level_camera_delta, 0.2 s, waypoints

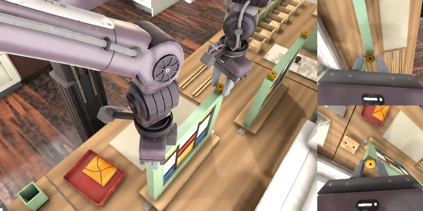R -8 486 249, 0 100 0, 3 0 100, 34. L 178 487 467, 0 100 0, -55 0 83, 34. Base. Camera 766, 0 77 63, 100 0 0

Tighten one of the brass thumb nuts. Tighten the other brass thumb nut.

R500500501500445500500 L501499500500445500500 B500500500
